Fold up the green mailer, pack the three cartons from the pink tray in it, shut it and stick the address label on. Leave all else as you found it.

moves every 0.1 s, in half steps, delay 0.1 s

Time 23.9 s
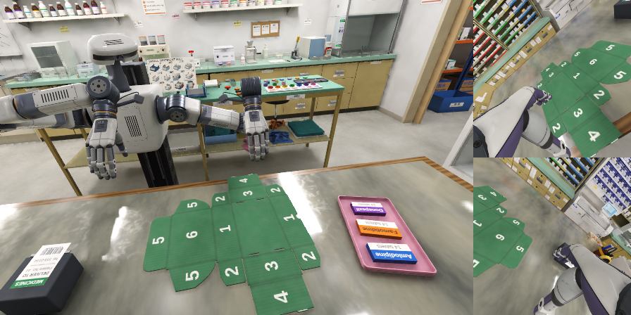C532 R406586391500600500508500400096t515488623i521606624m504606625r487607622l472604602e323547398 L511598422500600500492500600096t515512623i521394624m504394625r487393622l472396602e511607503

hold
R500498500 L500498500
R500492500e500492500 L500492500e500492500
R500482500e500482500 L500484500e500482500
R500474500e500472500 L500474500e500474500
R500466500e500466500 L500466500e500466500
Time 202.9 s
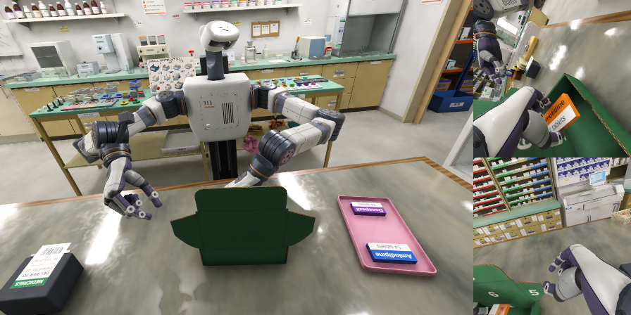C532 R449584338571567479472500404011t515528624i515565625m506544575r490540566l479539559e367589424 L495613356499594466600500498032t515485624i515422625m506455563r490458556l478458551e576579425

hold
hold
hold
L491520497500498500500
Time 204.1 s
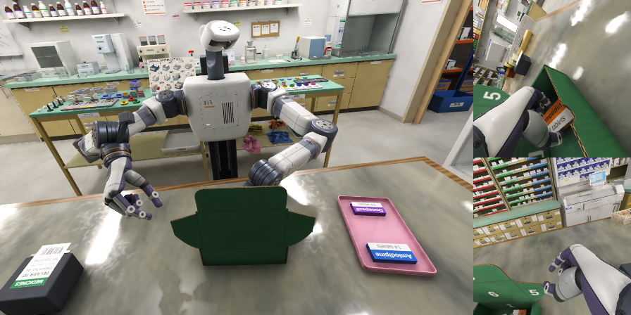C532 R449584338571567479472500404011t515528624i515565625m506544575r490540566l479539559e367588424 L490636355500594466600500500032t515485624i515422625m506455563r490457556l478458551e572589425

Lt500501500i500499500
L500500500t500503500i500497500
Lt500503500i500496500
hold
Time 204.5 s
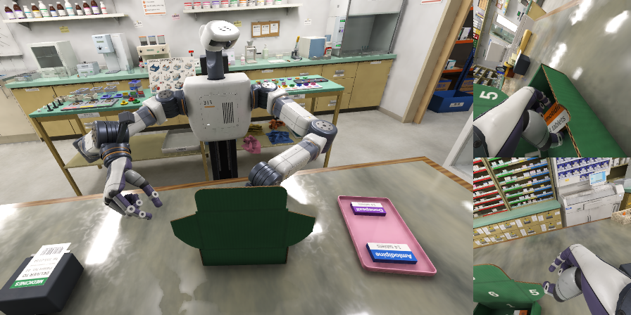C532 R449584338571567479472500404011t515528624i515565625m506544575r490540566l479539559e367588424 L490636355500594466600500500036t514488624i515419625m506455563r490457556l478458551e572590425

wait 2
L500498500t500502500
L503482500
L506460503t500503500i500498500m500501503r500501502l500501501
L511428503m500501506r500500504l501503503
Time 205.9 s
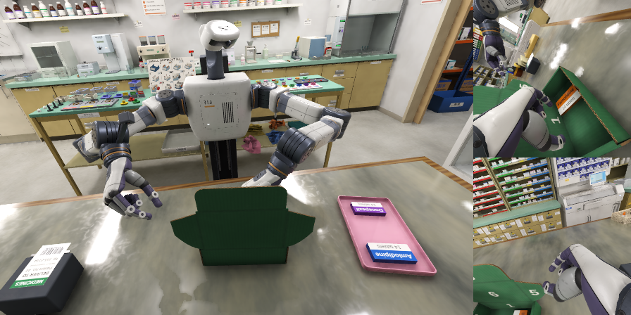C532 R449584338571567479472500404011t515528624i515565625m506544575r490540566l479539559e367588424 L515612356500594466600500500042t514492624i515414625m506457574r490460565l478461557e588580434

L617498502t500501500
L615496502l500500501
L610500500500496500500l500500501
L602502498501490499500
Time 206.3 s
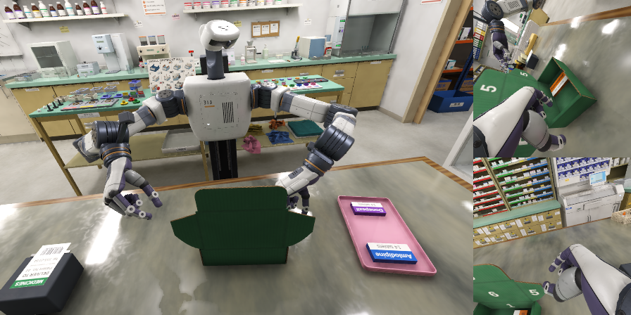C532 R449584338571567479472500404011t515528624i515565625m506544575r490540566l479539559e367588424 L538612356499594466600500500043t515493624i515414625m506457574r490460566l479461559e597580442

L589502497501484499500
L578504494501478499500
L566506491500474500500e520494525
L553508487500468500500e517492522
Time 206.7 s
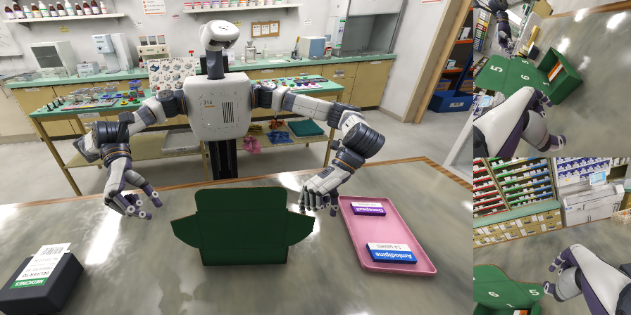C532 R449584338571567479472500404011t515528624i515565625m506544575r490540566l479539559e367588424 L555613355504594467599500512043t515493624i515414625m506457574r490460566l479461559e601580447

L546508486499462499500
L544510486499460499500
L541512486500460500500
L542512485500460500500
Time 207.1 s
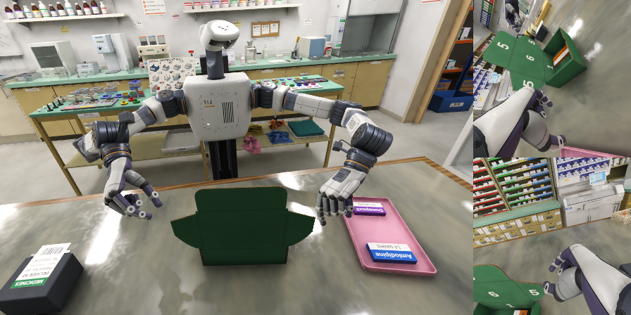C532 R449584338571567479472500404011t515528624i515565625m506544575r490540566l479539559e367588424 L565614352512594468593500536043t515493624i515414625m506457574r490460566l479461559e604579451

L542512485500458500500
L542510485500458500500
L542510485500460500500
L542510485499460499500
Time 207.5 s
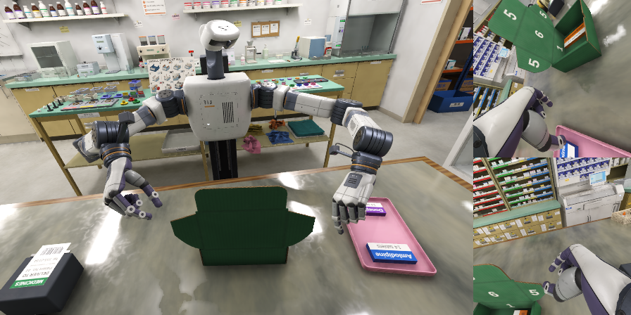C532 R449584338571567479472500404011t515528624i515565625m506544575r490540566l479539559e367588424 L574617349520594473580500561043t515493624i515414625m506457574r490460566l479461559e605579453

L543510483499460499500e503490503
L541510484499460499500
L543510483500458500500
L541510484500460500500
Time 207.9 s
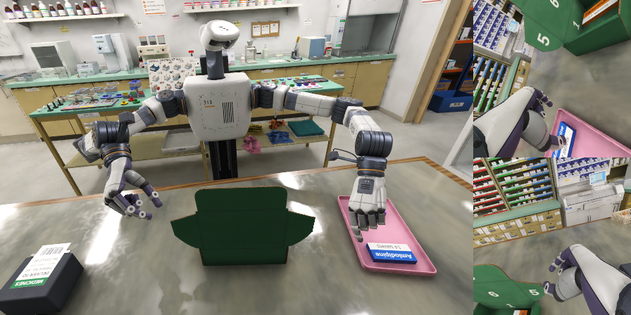C532 R449584338571567479472500404011t515528624i515565625m506544575r490540566l479539559e367588424 L582618346527594479560500580043t515493624i515414625m506457574r490460566l479461559e605578453

L543510483500460500500
L543510483500460500500
L543510483501458499500
L542510485500458497500
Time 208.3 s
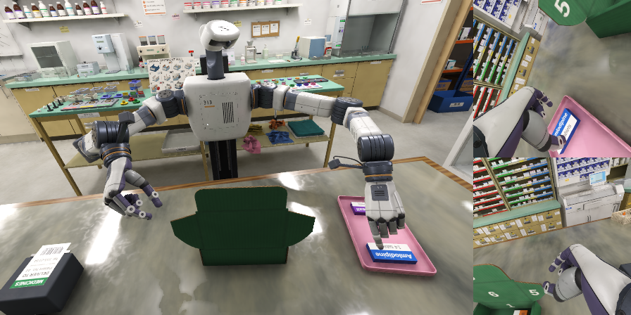C532 R449584338571567479472500404011t515528624i515565625m506544575r490540566l479539559e367588424 L591621344531594488536500593043t515493624i515414625m506457574r490460566l479461559e604578450

L541510484499462499500
L534508488500470500500
L522506491500478500500
L511502497
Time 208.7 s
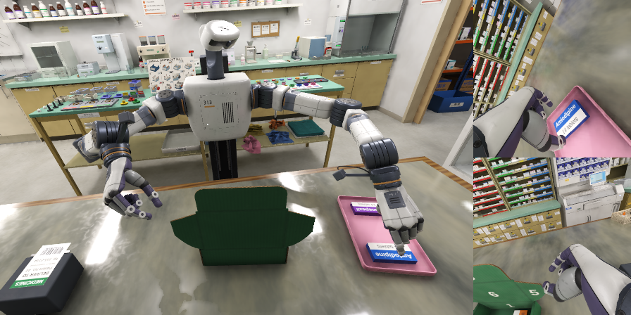C532 R449584338571567479472500404011t515528624i515565625m506544575r490540566l479539559e367588424 L598622341533594496513500599043t515493624i515414625m506457574r490460566l479461559e601578447

L504500498
hold
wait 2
L500518500t500498500i500501500
L500536500t500496500i500503500e498508496
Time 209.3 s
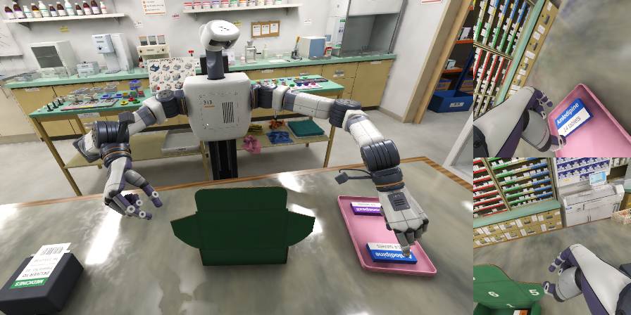C532 R449584338571567479472500404011t515528624i515565625m506544575r490540566l479539559e367588424 L599623341534594497510500600043t515493624i515414625m506457574r490460566l479461559e601578447

L500556500i500505500e499514501
L500558500t500496500i500503500
L500548500t500496500i500504500
L500530500t500499500i500501500
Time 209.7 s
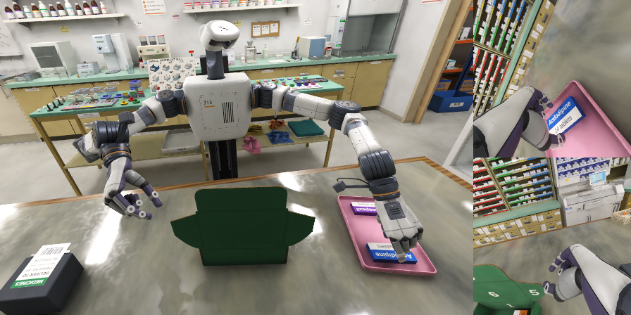C532 R449584338571567479472500404011t515528624i515565625m506544575r490540566l479539559e367588424 L599633341534594497510500600036t515489624i515418625m506457574r490460566l479461559e601581447

L500514500
L500506500i500499500
hold
Lt500496500i500505500
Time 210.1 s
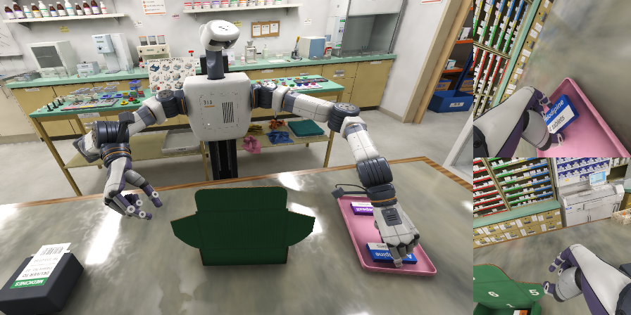C532 R449584338571567479472500404011t515528624i515565625m506544575r490540566l479539559e367588424 L599636341534594497510500600035t515488624i515419625m506457574r490460566l479461559e601582447

Lt500495500
Lt500495500i500505500
Lt500501500i500501500
Lt500496500i500504500
Lt501492499i501509499m500500497r500500497l500500498
Lt501488498i501511498l501500497
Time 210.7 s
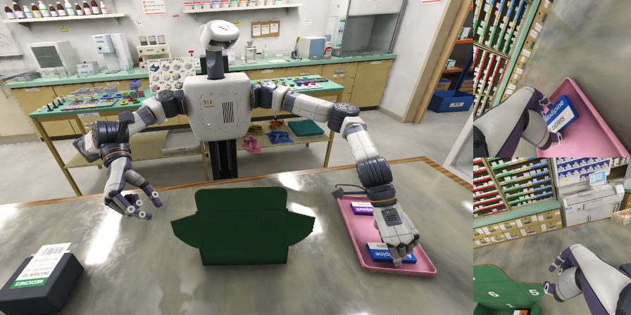C532 R449584338571567479472500404011t515528624i515565625m506544575r490540566l479539559e367588424 L599636341534594497510500600030t515485624i515424625m506457573r490460565l478461559e601582447

Lm500500497r500500497
Lt500488498i501512498m500500497r500500497l501499497
Lm500500497r500500497
Lm500500497l500500498
Lt501488499m500500497r500499497l500500498
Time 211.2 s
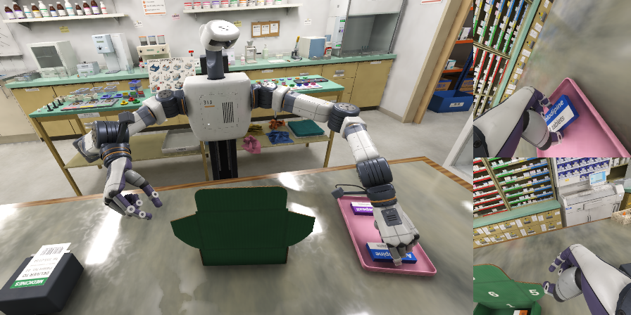C532 R449584338571567479472500404011t515528624i515565625m506544575r490540566l479539559e367588424 L599636341534594497510500600028t515484624i515424625m506456568r490460561l479460555e601582447

L500492500
L500478500m500500497r500499497l500499498
L500458500
L497436500
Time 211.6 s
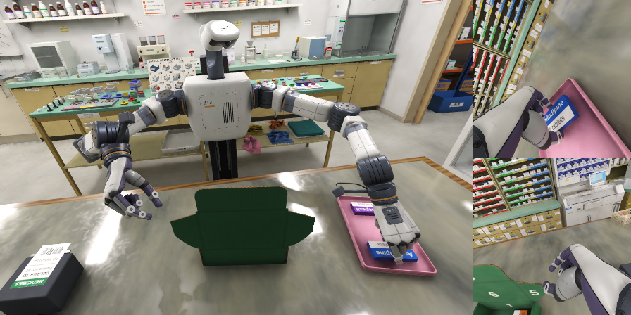C532 R449584338571567479472500404011t515528624i515565625m506544575r490540566l479539559e367588424 L599632341534594497510500600028t515484624i515424625m506456565r490459558l478459552e601581447

L490432504500508500500m500499498r500499499l500499499
L480442506500518500500
L472464512500528500500
L462480514500534500500m500499499r499499499
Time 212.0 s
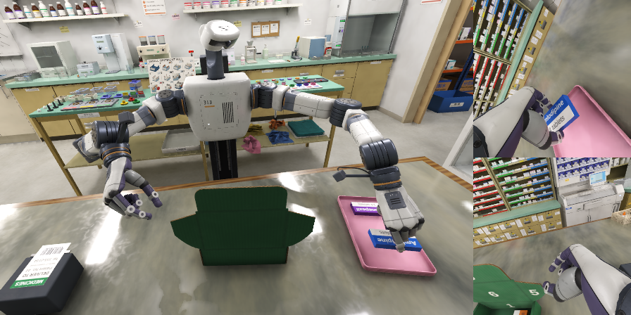C532 R449584338571567479472500404011t515528624i515565625m506544575r490540566l479539559e367588424 L597621341534594494517500598029t515484624i515424625m506456563r490458557l478459552e602578448

L457488517500540500500
L457492517501542501500e510494513
L457490517501542501500
L457490517500540500500
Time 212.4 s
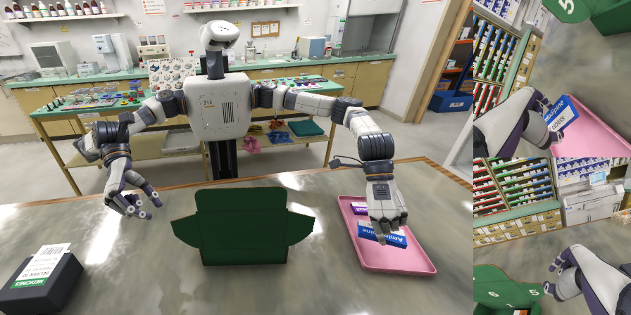C532 R449584338571567479472500404011t515528624i515565625m506544575r490540566l479539559e367588424 L589619344531594486543500590029t515484624i515424625m506455562r489458556l478458551e604577451

L457492517500540500500
L457492517500542500500
L458492515501542501500
L457490517501542501500
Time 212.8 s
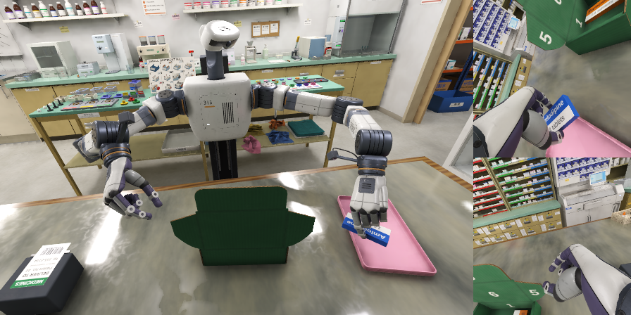C532 R449584338571567479472500404011t515528624i515565625m506544575r490540566l479539559e367588424 L579617348525594476569500572029t515484624i515424625m506455562r489458556l478458551e606578453

L457490517501540501500
L455492515500542500500
L458492515500542500500
L458492515500542500500
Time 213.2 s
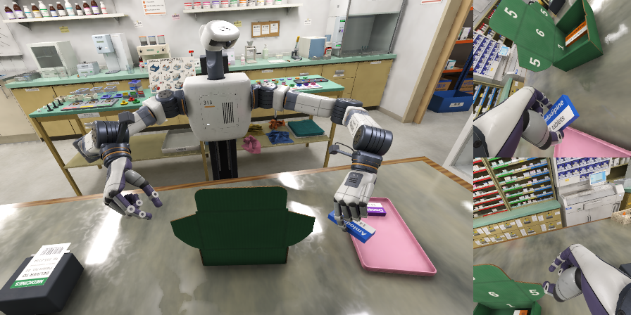C532 R449584338571567479472500404011t515528624i515565625m506544575r490540566l479539559e367588424 L570615351518594470587500550029t515484624i515424625m506455562r489458556l478458551e605579452

L458490515500540500500
L458490515501540501500e488500483
L456490514501540501500e487496482
L455492515501540501500
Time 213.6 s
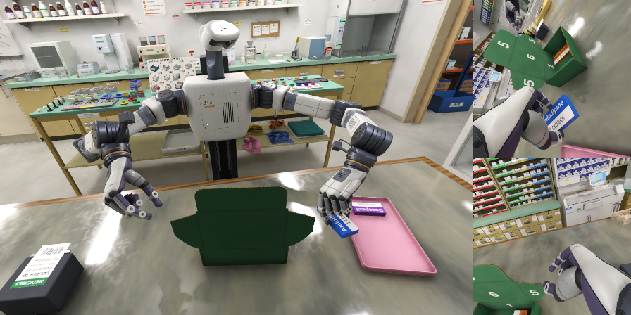C532 R449584338571567479472500404011t515528624i515565625m506544575r490540566l479539559e367588424 L561613353509594467597500525029t515484624i515424625m506455562r489458556l478458551e603579449

L447494513500536500500
L438494510500530500500
L422496506500524500500
L408500503500516500500
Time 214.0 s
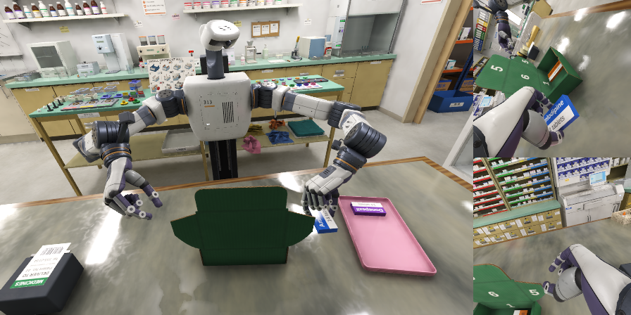C532 R449584338571567479472500404011t515528624i515565625m506544575r490540566l479539559e367588424 L549612356501594466600500503029t515484624i515424625m506455562r489458556l478458551e599580444

L394502501e471498467
L387504497e465492461
L383502498
L383504498
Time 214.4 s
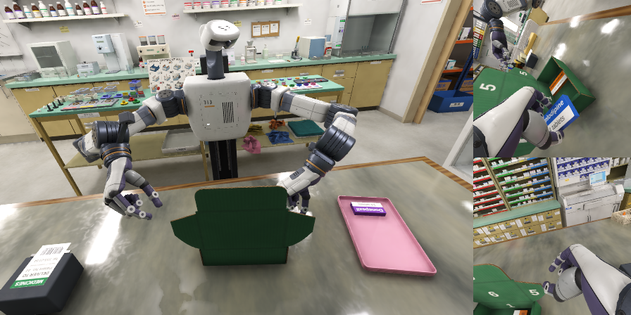C532 R449584338571567479472500404011t515528624i515565625m506544575r490540566l479539559e367588424 L527612356500594466600500500029t515484624i515424625m506455562r489458556l478458551e592579437

L397504498
L422502497
L455500498
L482500499
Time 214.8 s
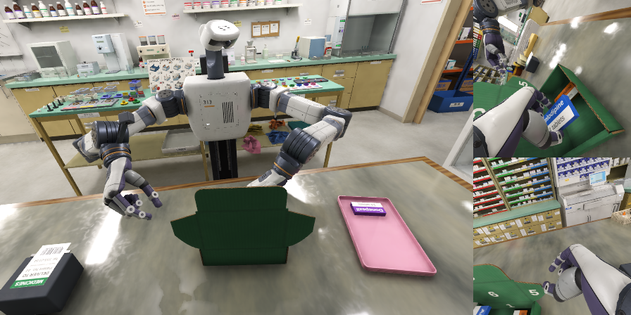C532 R449584338571567479472500404011t515528624i515565625m506544575r490540566l479539559e367588424 L511613355500594466600500500029t515484624i515424625m506455562r489458556l478458551e585579431

hold
hold
hold
L501522499500502500500
L500546497e500518503
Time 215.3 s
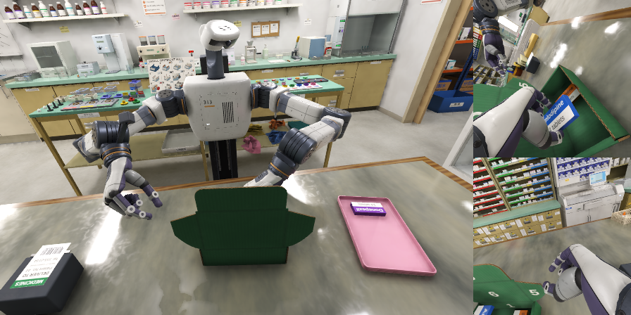C532 R449584338571567479472500404011t515528624i515565625m506544575r490540566l479539559e367588424 L510613355500594466600500500029t515484624i515424625m506455562r489458556l478458551e585579431

L498572496e497530503
L498580496e497532503
L500582497e496534502
L500570497
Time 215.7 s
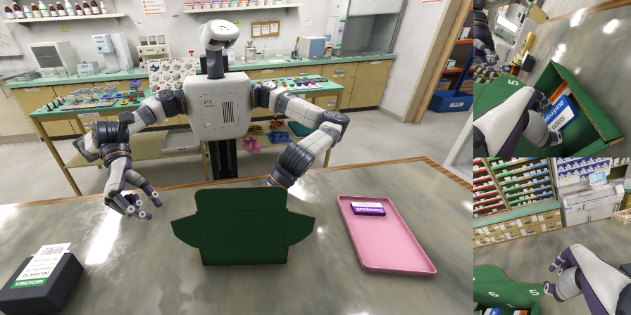C532 R449584338571567479472500404011t515528624i515565625m506544575r490540566l479539559e367588424 L510627355500594466600500499029t515484624i515424625m506455562r489458556l478458551e584586432

L501550499
L500530500t500491499i501509499
L500512500t500497500i500503500
Lt500501500i500499500
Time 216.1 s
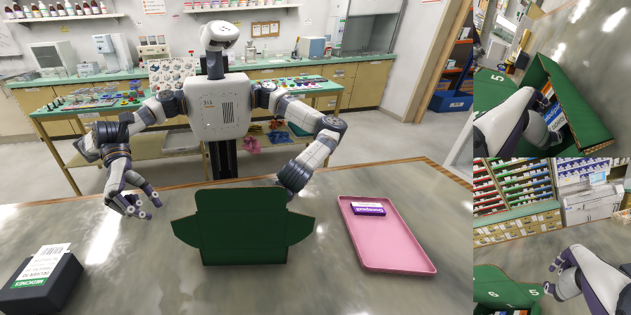C532 R449584338571567479472500404011t515528624i515565625m506544575r490540566l479539559e367588424 L510636354500594466600500499029t515484624i515424625m506455562r489458556l478458551e584589432

Lt500503500i500497500
Lt500504500i500496500
hold
Lt500501500m500501502r500501502l500500501
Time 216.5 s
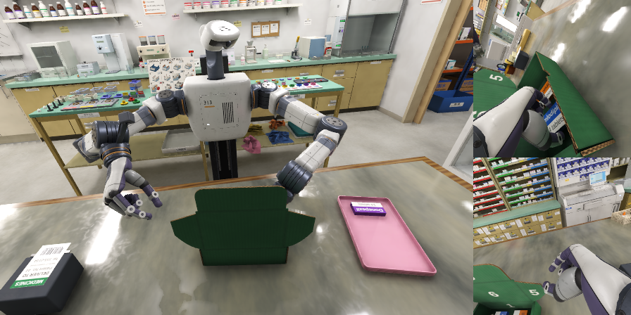C532 R449584338571567479472500404011t515528624i515565625m506544575r490540566l479539559e367588424 L510636354500594466600500499036t515488624i515420625m506455562r489458556l478458551e583590432

Lm500502507
L500498500i500499500m500502507r500502506l501502505
L499482501m500501507r500501504l501501503
L500458503t500502500i500497500m500500505l501503504
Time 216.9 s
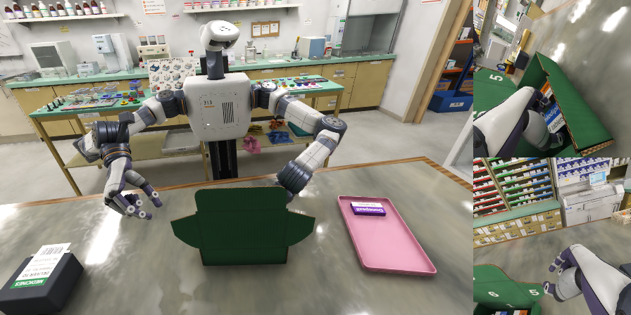C532 R449584338571567479472500404011t515528624i515565625m506544575r490540566l479539559e367588424 L510635354500594466600500499035t515488624i515419625m506457570r490460561l478460555e584589432

L500424503m500500504r500500502l501502503
L506402503t500503500
L523404505i500499500r500500502e514450503
L547424506r500500502l500499501
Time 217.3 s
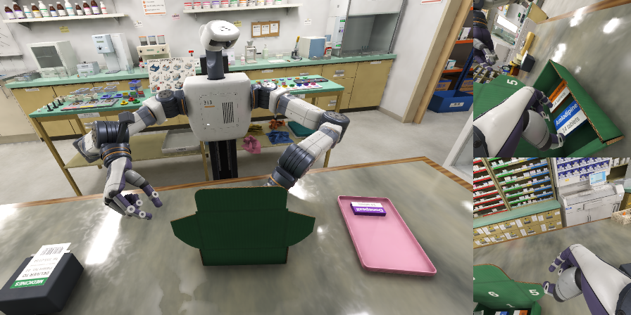C532 R449584338571567479472500404011t515528624i515565625m506544575r490540566l479539559e367588424 L511621355500594466600500499038t515490624i515417625m506457573r490460563l479462558e584584432

L579454504r500500502
L602480503r500500502l500499501
L617494502
L619498503501498501500
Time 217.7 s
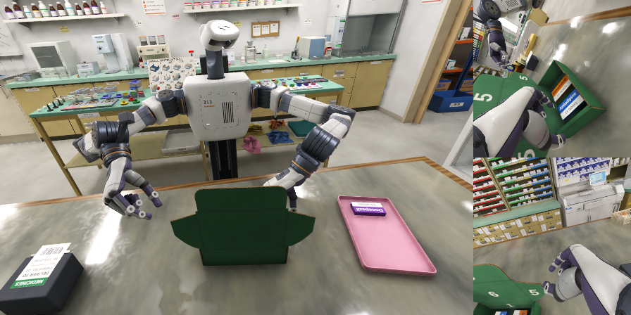C532 R449584338571567479472500404011t515528624i515565625m506544575r490540566l479539559e367588424 L527612356500594466600500499039t515491624i515416625m506457574r490460565l479461559e591579436

L615496505500494500500e539496540
L602500509500490500500e538492542
L591502512500484500500
L582504515501478499500
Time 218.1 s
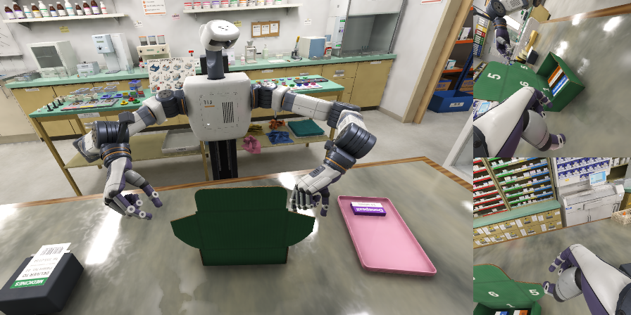C532 R449584338571567479472500404011t515528624i515565625m506544575r490540566l479539559e367588424 L551612357501594466600500505039t515491624i515416625m506457574r490460566l479461559e601579447

L570508520501470499500
L560508521500464500500
L551510524500460500500
L549510524500458500500
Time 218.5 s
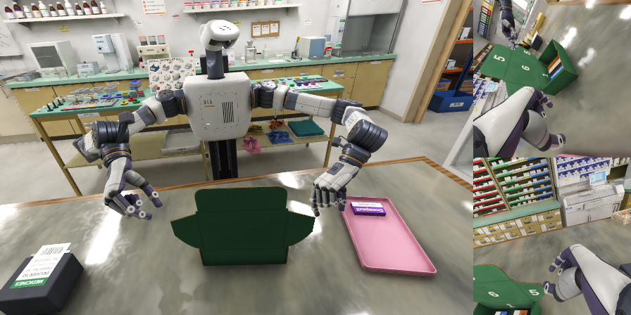C532 R449584338571567479472500404011t515528624i515565625m506544575r490540566l479539559e367588425 L564614361509594467596500528039t515491624i515416625m506457574r490460566l479461559e608579457

L549512524500458500500
L549512524500458500500
L549512524500460500500
L549510524500460500500
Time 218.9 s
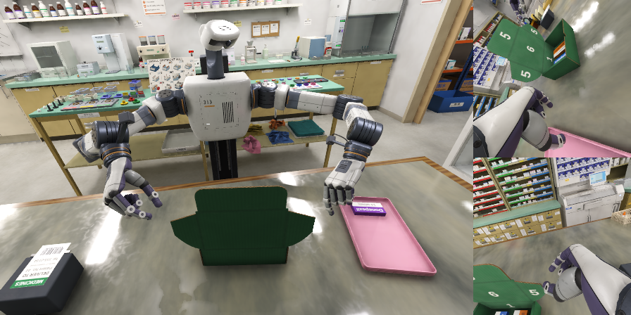C532 R449584338571567479472500404011t515528624i515565625m506544575r490540566l479539559e367588425 L574616366518594471584500554039t515491624i515416625m506457574r490460566l479461559e613579467

L549510524500458500500
L550510523500458500500
L549510524501458499500e512490537
L550512523501458499500e511490535
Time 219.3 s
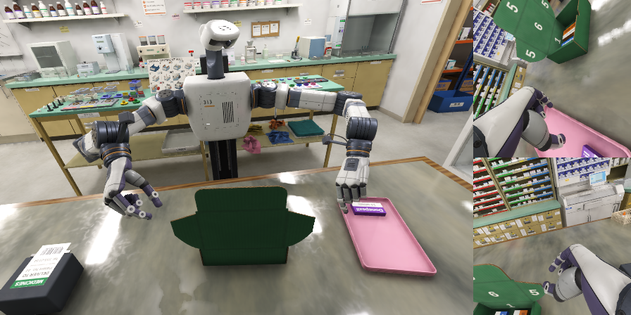C532 R449584338571567479472500404011t515528624i515565625m506544575r490540566l479539559e367588424 L584618371525594478566500575039t515491624i515416625m506457574r490460566l479461559e616577475

L550510523500458500500e509492534
L550512523500458500500
L551512524500458500500
L549512524501460499500
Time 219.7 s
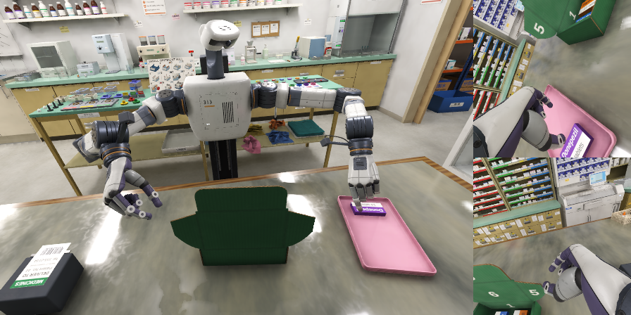C532 R449584338571567479472500404011t515528624i515565625m506544575r490540566l479539559e367588425 L594620376531594486542500591039t515491624i515416625m506457574r490460566l479461559e617576481

L550510523500458500500
L546510522500460500500
L539508518500468500500
L527506512501478499500
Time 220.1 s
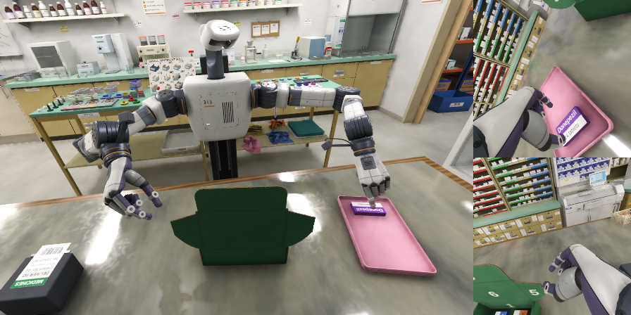C532 R449584338571567479472500404011t515528624i515565625m506544575r490540566l479539559e367588425 L602622380533594493519500598039t515491624i515416625m506457574r490460566l479461559e618576484

L514502505
L506500503500496500500
hold
hold
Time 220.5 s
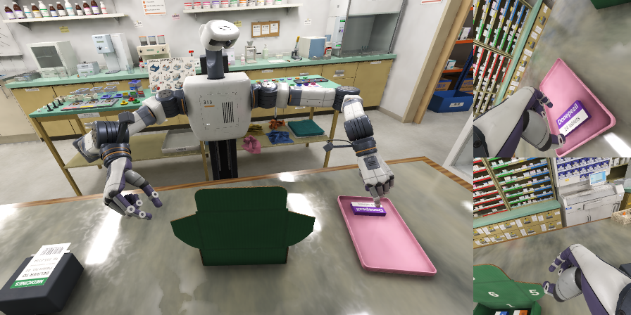C532 R449584338571567479472500404011t515528624i515565625m506544575r490540566l479539559e367588425 L605622381534594496512500599039t515491624i515416625m506457574r490460566l479461559e618576485

L499500499
hold
hold
L499502499
hold
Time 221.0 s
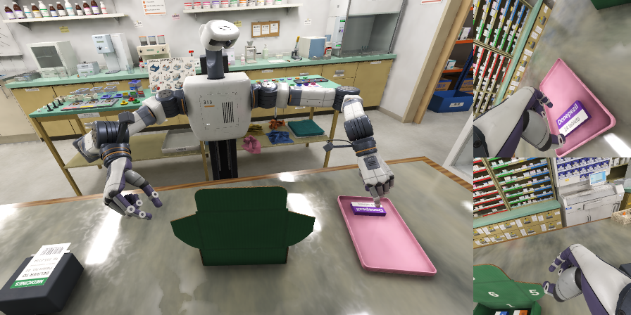C532 R449584338571567479472500404011t515528624i515565625m506544575r490540566l479539559e367588425 L605622381534594496512500599039t515491624i515416625m506457574r490460566l479461559e618576485

hold
hold
L500516500t500499500i500501500
L499536501t501495500i501506500r500500499
L499554501t500496500i500503500r500500501
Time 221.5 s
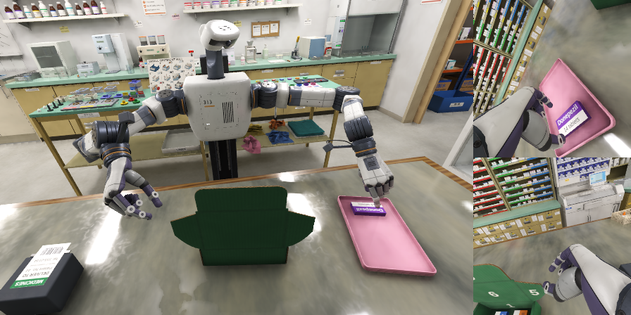C532 R449584338571567479472500404011t515528624i515565625m506544575r490540566l479539559e367588425 L605624381534594496512500599039t515491624i515417625m506457574r490460566l479461559e618577485

L499558501t500496500i500504500r501500500
L500546500i500501500r500500501
L500532500t500497500i500505500r500500499
Lt500499500i500499500r499500500
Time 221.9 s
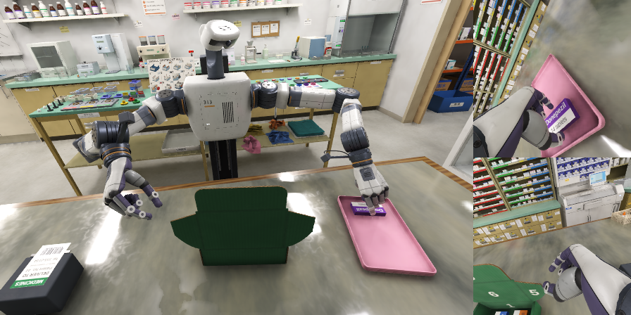C532 R449584338571567479472500404011t515528624i515565625m506544575r490540566l479539559e367588424 L604634381534594496512500599032t515486624i515421625m506457574r490460566l479461559e618579484

L500506500i500499500
hold
Lt500495500i500505500
Li500505500r501500500
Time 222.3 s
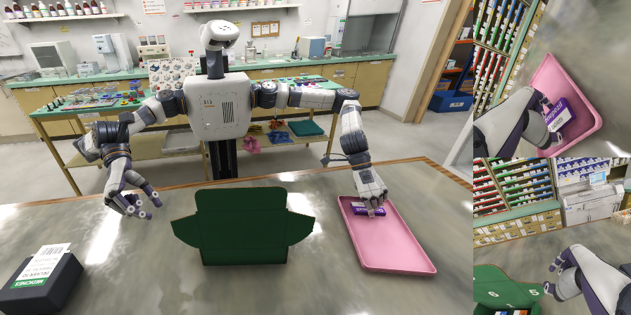C532 R449584338571567479472500404011t515528624i515565625m506544575r490540566l479539559e367588424 L604636381534594496512500599031t515485624i515421625m506457574r489460566l479461559e618579484

Li500505500
Lt500499500i500502500
Lt501495499i501506499m500500499r500500499l500500499
Lt501490498i501510498m500500497r500500497l500500497
Lt501488498i501511498l501500497
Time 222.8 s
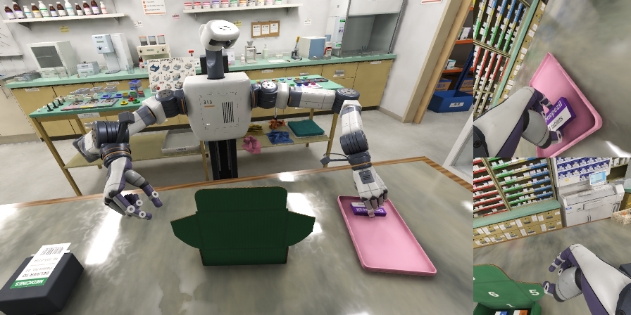C532 R449584338571567479472500404011t515528624i515565625m506544575r490540566l479539559e367588425 L604636381534594496512500599027t515483625i515424625m506457573r490460566l479461559e618579484

Lt500488498i501511498m500500497r500500497
Lm500500497r500500497l501499498
Lm500500497l501499498
Lm500500497r500500497l500500498
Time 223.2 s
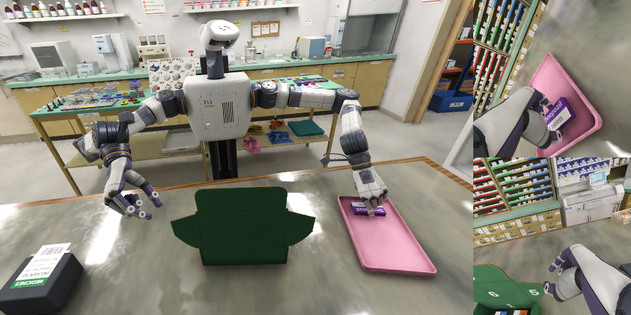C532 R449584338571567479472500404011t515528624i515565625m506544575r490540566l479539559e367588425 L604636381534594496512500599025t515481624i515426625m506457568r490460561l479460555e618579484

Lm500500497r500500497l500500498
hold
Lm500500497r500499497l500499498
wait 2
L501484501m500499499r499499499l500499499
